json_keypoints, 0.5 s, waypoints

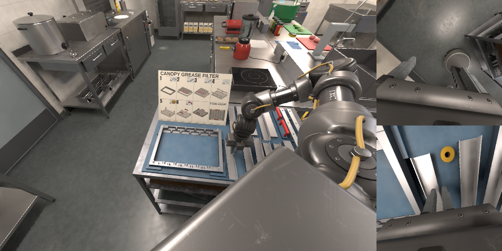R 316 -476 42, 0 -1 -100, -63 -78 1, 14. L 417 475 326, 0 0 -100, 0 -100 0, 110. Base. Head -35 48. Camera 114 -45 698, 55 -38 -74, -57 -82 0
{"right": {"points": [316.9, -475.1, 162.4, 327.1, -462.4, 42.3, 305.8, -489.0, 42.5]}, "left": {"points": [417.1, 475.2, 445.7, 417.0, 410.2, 325.7, 417.4, 540.2, 325.6]}, "base": [0.0, 0.0, 0.000], "head": [-0.611, 0.837]}

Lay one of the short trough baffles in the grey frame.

{"right": {"points": [317.5, -475.0, 148.6, 327.7, -462.3, 28.5, 306.4, -488.9, 28.7]}, "left": {"points": [417.5, 475.2, 445.5, 417.5, 410.2, 325.5, 418.0, 540.2, 325.4]}}
